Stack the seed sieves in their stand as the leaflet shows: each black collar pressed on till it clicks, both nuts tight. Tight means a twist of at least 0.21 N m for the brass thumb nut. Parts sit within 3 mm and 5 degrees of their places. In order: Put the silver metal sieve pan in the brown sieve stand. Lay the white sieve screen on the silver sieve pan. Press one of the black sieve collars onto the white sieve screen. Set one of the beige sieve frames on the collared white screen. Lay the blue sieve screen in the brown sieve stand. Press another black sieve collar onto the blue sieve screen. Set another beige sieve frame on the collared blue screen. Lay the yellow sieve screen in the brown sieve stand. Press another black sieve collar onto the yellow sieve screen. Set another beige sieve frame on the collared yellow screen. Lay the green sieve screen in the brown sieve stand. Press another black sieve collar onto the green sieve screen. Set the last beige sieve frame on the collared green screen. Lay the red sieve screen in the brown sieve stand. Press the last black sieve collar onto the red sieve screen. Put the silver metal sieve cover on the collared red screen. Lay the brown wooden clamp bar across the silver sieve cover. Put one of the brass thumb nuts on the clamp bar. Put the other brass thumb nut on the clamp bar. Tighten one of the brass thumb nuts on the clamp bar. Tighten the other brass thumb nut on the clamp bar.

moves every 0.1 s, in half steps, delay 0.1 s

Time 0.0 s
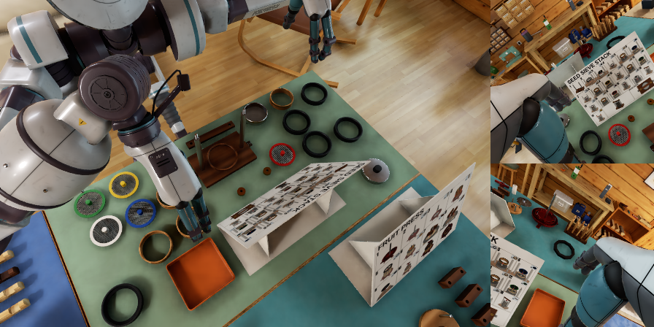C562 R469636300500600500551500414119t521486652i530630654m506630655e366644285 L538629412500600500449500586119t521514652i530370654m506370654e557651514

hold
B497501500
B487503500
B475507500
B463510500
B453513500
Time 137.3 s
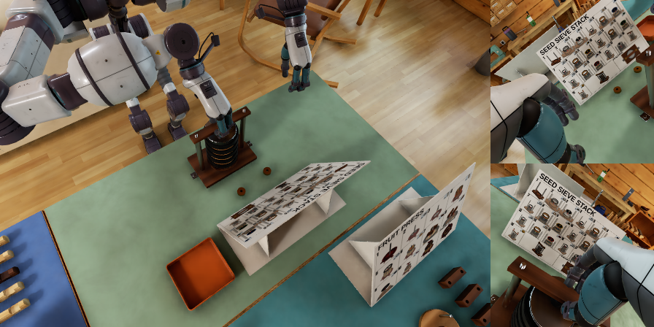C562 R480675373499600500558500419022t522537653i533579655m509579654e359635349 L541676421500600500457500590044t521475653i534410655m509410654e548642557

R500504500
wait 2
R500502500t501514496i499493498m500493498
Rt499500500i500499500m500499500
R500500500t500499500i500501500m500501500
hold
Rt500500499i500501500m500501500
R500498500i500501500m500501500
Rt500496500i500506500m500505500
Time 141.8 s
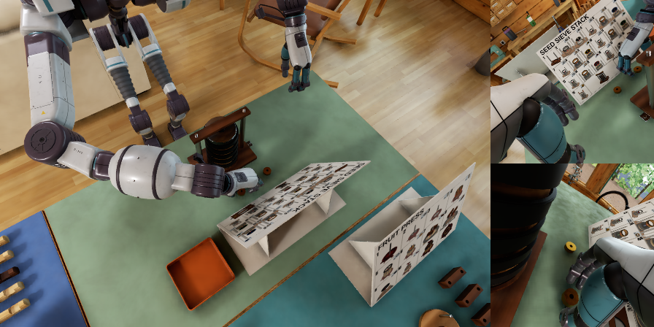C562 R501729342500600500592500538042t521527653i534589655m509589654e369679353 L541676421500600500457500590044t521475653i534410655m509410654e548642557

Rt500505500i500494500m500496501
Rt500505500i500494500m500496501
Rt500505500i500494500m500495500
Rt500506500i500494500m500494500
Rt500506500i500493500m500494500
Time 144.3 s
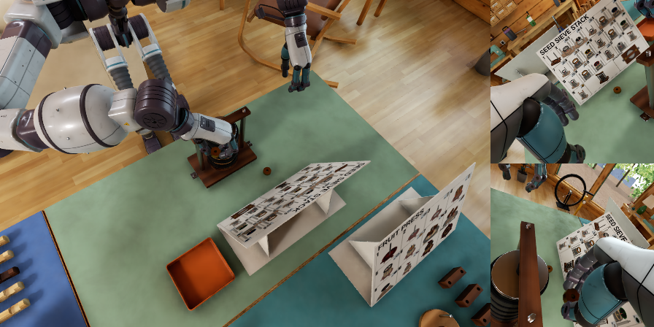C562 R479674353500600500600500498020t521536653i534574655m509577655e343647347 L541676421500600500457500590044t521475653i534410655m509410654e548642557

R448462544502520501500e452474503
R459486537502510501500e466484504
R478502520
R493502505
hold
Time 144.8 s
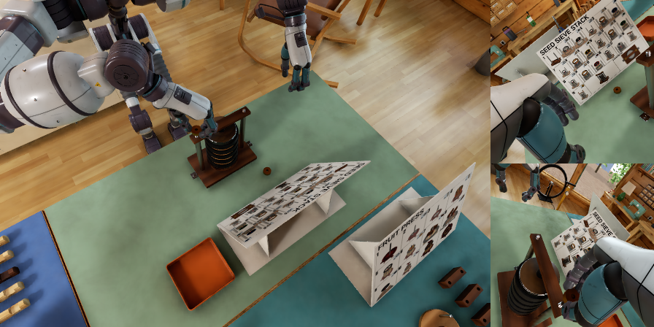C562 R467665363501600500598499482020t521536653i534574655m509577655e331641348 L540676421500600500457500590044t521475653i534410655m509410654e548642557

Rt502513497i499493498m499494498
R499500502 L498502495
R497506505 L491514472
R493512508 L486528444
R495510504 L481538423
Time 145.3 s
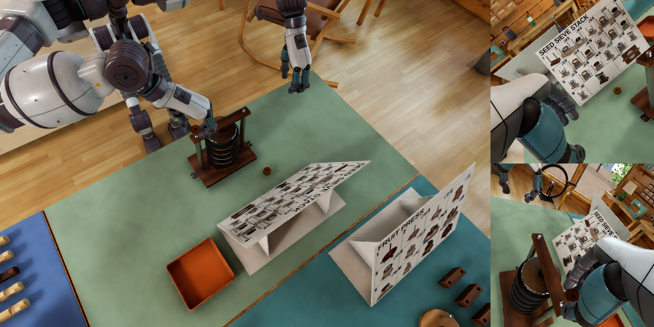C562 R466666364500600500598500483020t521536654i534575655m509577655e331642348 L539678417500600500457500590045t521475653i534410655m509410654e549641551

L477542414
R500504500 L477546414500506500500
R500508500 L479548419498514499500
R500508500500502500500 L484548431498522499500e508502440
R500506500 L486548444497530501500e503504454
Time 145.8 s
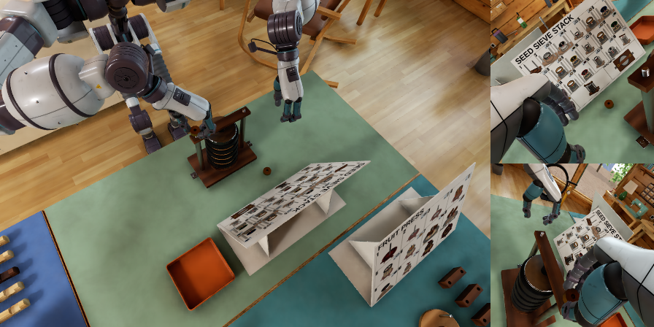C562 R466668364500600500598500483020t521536654i534575655m509577655e331642347 L534689396500600501462499592045t521475653i534410655m509410654e553641532

R500504500 L489546450497534501500e503510465
R503502499 L491548451497536501500e503514463
R502502501 L490548448497536501500
R500502504 L488548448497534501500
R496502503 L488548448497534501500
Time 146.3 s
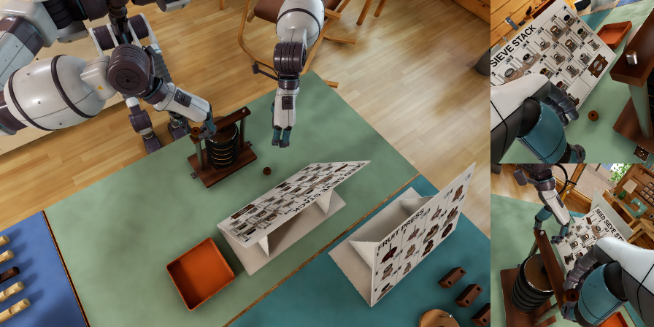C562 R466669364500600500598500482020t521536654i534575655m509577655e331643348 L531702382500600501492499600045t521475653i534410655m509410654e553643519

R496502500 L489546450497534501500
Rt502515496i499492497m500492497 L489546450498534499500
R500504500t502517496i498491497 L489548450500534500500e494520442
L490544453499526502500e493520443
L492538461498516499500e493520455
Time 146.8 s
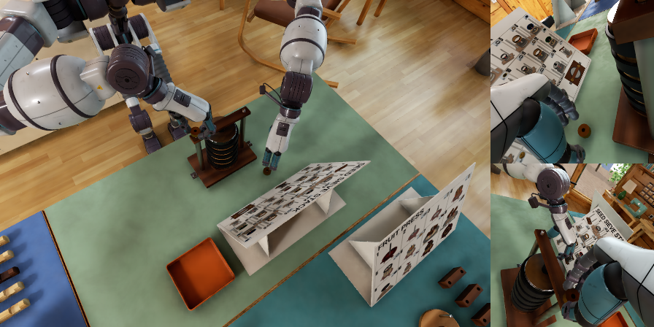C562 R466669364500600500598500482020t521536653i534574655m509577655e330643348 L527715368500600501525499597045t521475653i534410655m509410654e552649503

Rt502515496i499492498 L496524479498506499500e496512475
Rt502513497i499493498m499493497 L499506493
hold
L499498502500500500500
Rt502515496i499492497m500492497
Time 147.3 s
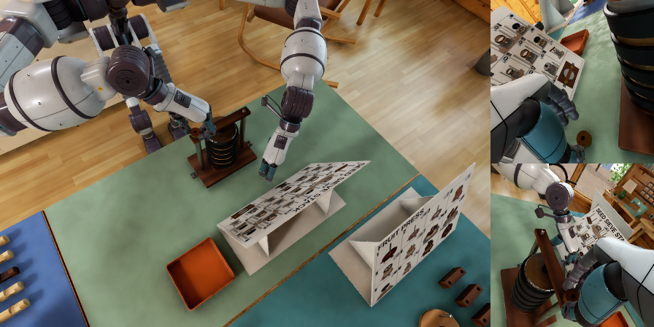C562 R466670364500600500598500482020t521536654i534574655m509577655e330643347 L527720362500600500532500595045t521475653i534410655m509410654e551652497

Rt503517495i498491497m500491497 L498502499
R499502502 L497516501
R499506502 L496532500
R500506500500508500500 L496532500
R499504502500524500500 L498524499
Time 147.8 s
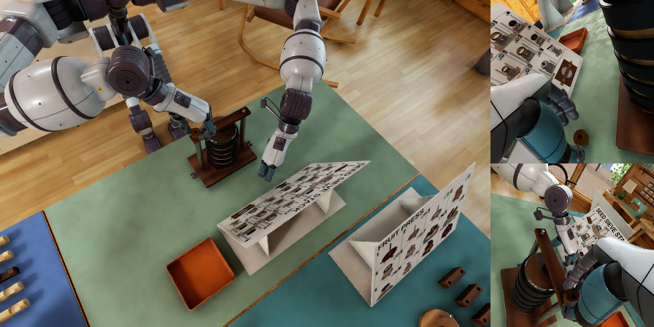C562 R466670364500600500598500482019t521536653i533574655m509578655e330644347 L526724362500600500532500595045t521475653i534410655m509410654e551653497

R499504502500552500500e522508498 L500518500
R499502502499572502500t502513497i499493498m500493497 L500520500t500497500i500503500m500502500
R499500502499552502500t500504499i500497499m500497499 L500516500t500494500i500506500m500505500
R501498503499520502500t500499500i499500500m500499500 L499510502t500494500i500506500
R500498500500502500500i500501500m499500500 Lt500495500i500506500m500505500
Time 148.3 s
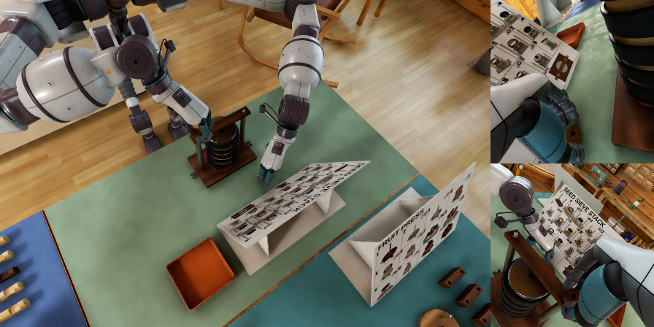C562 R466670364500600500583500444020t521536653i534575655m509578655e335643347 L526729362500600500532500595040t521472653i534413655m509412654e551656496

R502500497500498500500t501499500m500501500 L500502500t501495500i500506500m500505500
R505502496500496500500i500501500 Lt501495500i500506500m500505500
R507502495t500497500i500503500m500503500 Lt500495500i500506500m500505500
R506502494500496500500t500494500i500508500m500506500 Lt500495500i500506500m500505500
R506504494t500492499i500512499m500509499 Lt500499500i500507500m500505500
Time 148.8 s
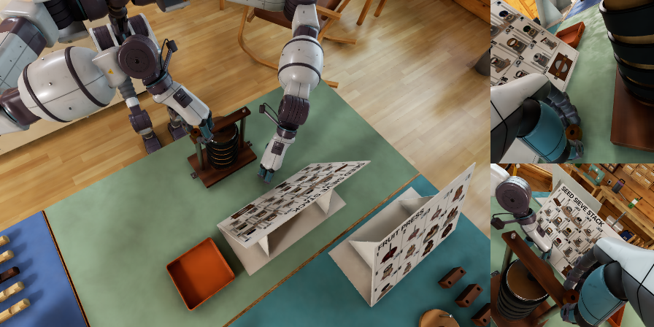C562 R467670364500600500583500444026t521532654i533577655m509580655e336643347 L526730362500600501532499595025t521466654i534422655m509419654e551656496

R503504495500498500500t500489499i500513499m500510499 Li500501499m500505500
Rt500490499i500509500 Lt500494498i499504498m500501499
R500500500t500497500m500504500 Lt501487497i499505498m500502498
Rt500502500 Lt502481495i498508498m500504497
Rt500504500 L500496500t502481496i498509498m499506498
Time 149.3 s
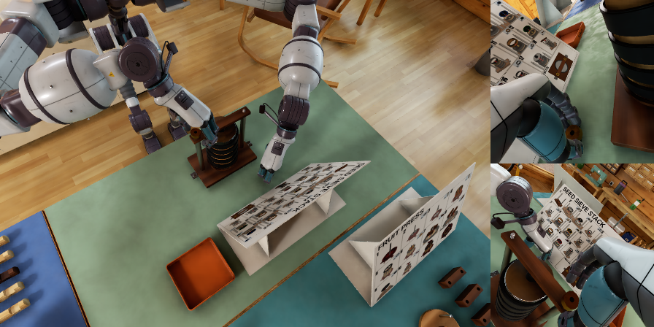C562 R467671363500600500584500446052t521519653i534592655m509592654e336644347 L526730362500600501532499595022t521466653i534425655m509422654e551656496

Rt500503500 L500470500t502483496m499507498
L499438502e502470508
L494414510t503485496i499510497m500508497e504460518
L489404519e504460525
L485404526500498500500e504462525
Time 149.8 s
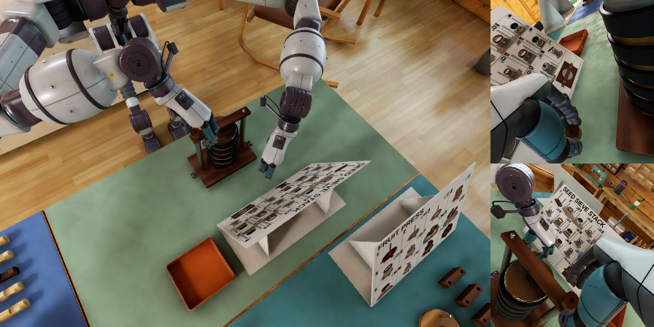C562 R467671363500600500584500446048t521523653i534592655m509592654e336643347 L525716363500600500532500595020t521463653i534424655m509422655e552649500

L479406529500496500500e503464527
L477408528502494501500e502462529
L476406523502494501500e500460521
L472408521502494501500e498460515
L470406520500492500500
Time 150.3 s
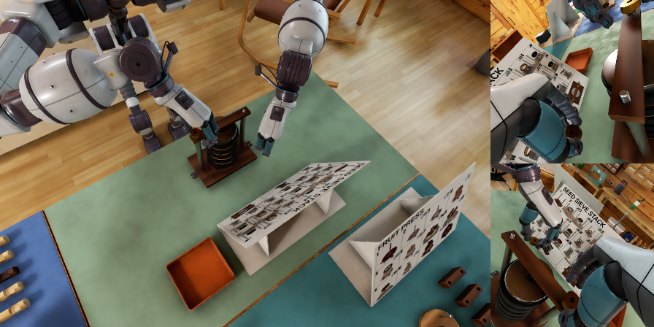C562 R467671363500600500584500446048t521523653i534592655m509592654e336643347 L519690371500600500527500596020t521463653i535425655m509422654e552638506

L465410526500492500500
L459418532502492501500
L453428543502490501500e496464523
L448444551502490501500
L452470549
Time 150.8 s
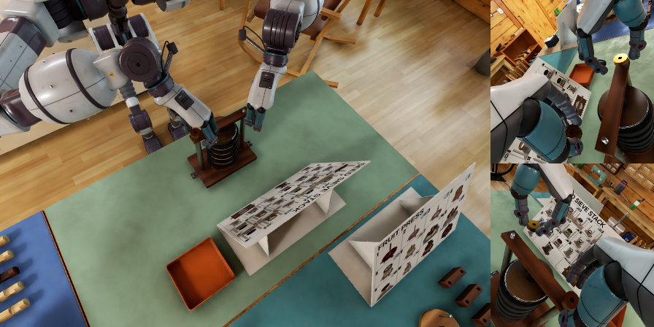C562 R467671363500600500584500446048t521523653i534592655m509592654e336643347 L509669378500600500520500598020t521463653i535425655m509422654e552631511

L462492539500498500500
L478504522
L493504508502500501500
hold
L501500498
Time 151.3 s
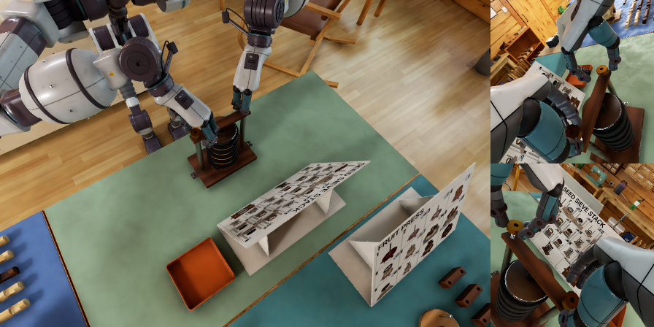C562 R467671363500600500584500446048t521523653i534592655m509592654e336644347 L501666387500600500517500599020t521463653i535425655m509422654e552630516

hold
hold
L500498500
hold
L500498500
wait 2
Lt504485496i497510496
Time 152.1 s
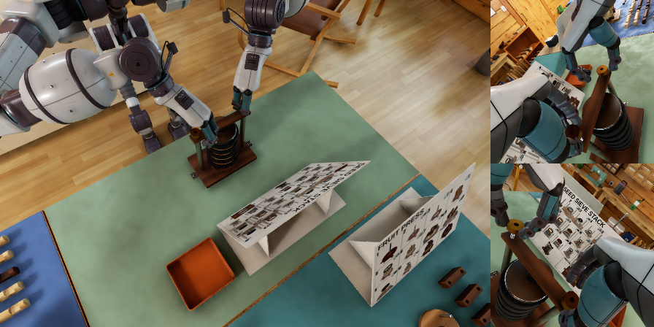C562 R467671363500600500584500446048t521523653i534592655m509592654e336644347 L501666387500600500517500599020t521463653i535425655m509422654e552630516

L502504501
L503510499
L503512499
hold
L500502500
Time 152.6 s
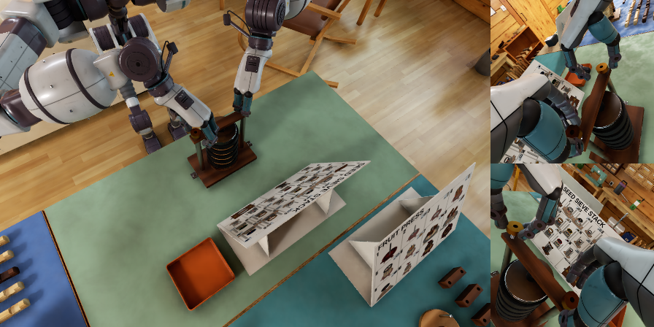C562 R467671363500600500584500446048t521523653i534592655m509592654e336644347 L502668387500600500517500599020t522464653i534425655m509423654e552630516

L500506500
L500508500
L500508500
L501506498t502484495m500506497
L501504498
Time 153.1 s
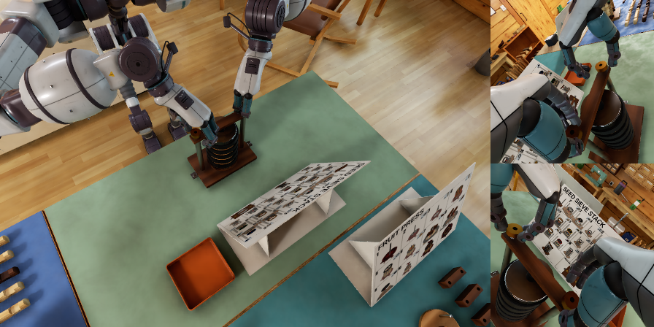C562 R467671363500600500584500446048t521523653i534592655m509592654e336644347 L502669387500600500517500599020t522464653i534425655m509423654e552631516

L503502499
L501502503e499492506
Le498490503
L497498501
L496500500
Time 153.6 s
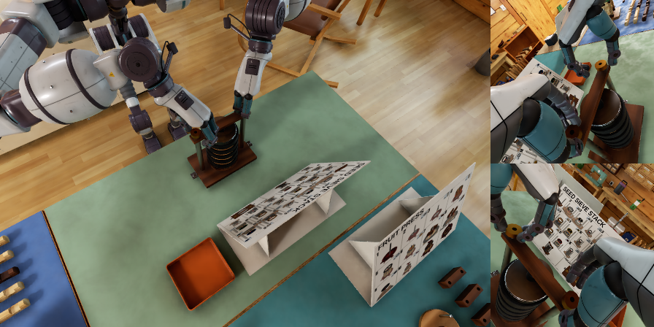C562 R467671363500600500584500446048t521523653i534592655m509592654e336644347 L502670387500600500517500599020t522464653i534425655m509423654e552630517

L500504500
hold
hold
hold
L500502500
L500506500t501484496i499509498
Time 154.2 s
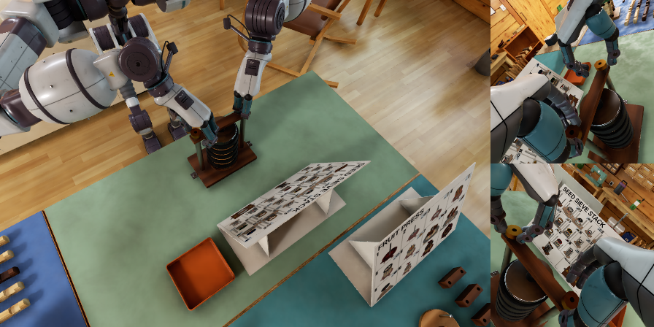C562 R467671363500600500584500446048t521523653i534592655m509592654e336644347 L502670387500600500517500599020t522464653i533425655m509423654e552630516

L500506500500508500500
L500504500500522500500
L500506500500546500500
L503506499502566501500t502485496
L503504499502556501500t501493499i499504499m500503499
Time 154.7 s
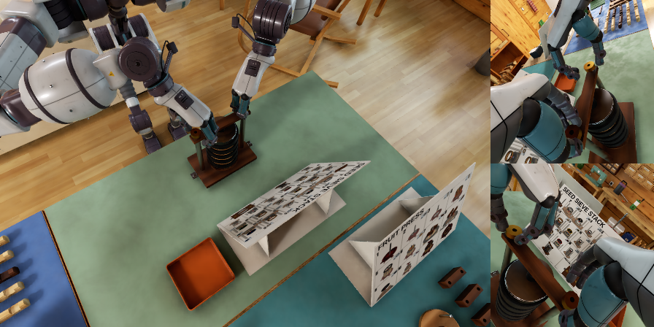C562 R467671363500600500584500446048t521523653i534592655m509592654e336644347 L501670387500600500540500591019t521464653i534425655m509423654e552633516

L501502498t500501500i499500500m500501500
L500500500i500499500m500499500
L500500500500496500500
L500502500500476500500t499500500i500499500m500499500e499488513
L500502500501446498500t500501500i500499500m500498500
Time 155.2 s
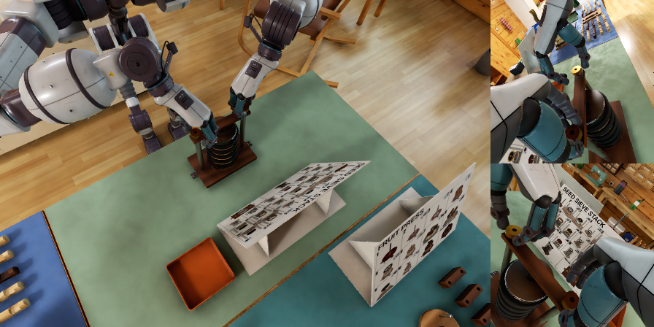C562 R467671363500600500584500446048t521523653i534592655m509592654e336643347 L502671387500600500550500587023t521466653i534423655m509421654e552634514

L500500500501430498500t500505500i500494500m500494500
L501500498500440500500t500508500i500487499m500491500e498480512
L503498495498454499500t500510499i499483498m500489500
L504498493498460499500t500507500i499489499m500492500
L501498494500462500500t500503500i500496500
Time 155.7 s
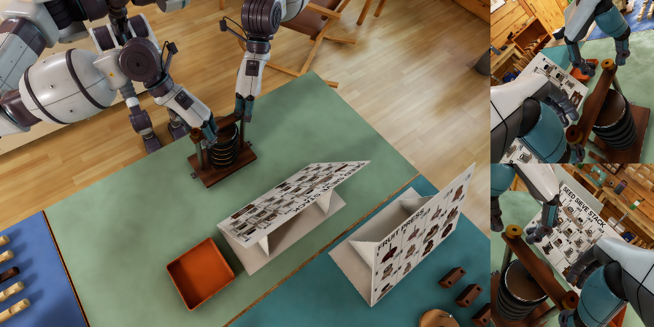C562 R467671363500600500584500446048t521523653i534592655m509592654e336644347 L502670386500600500504500600045t521475653i534409654m509411654e552630516

L500500496501462498500e496478486
L500498496499466497500
L500498496499480497500
hold
L500500500500500500500
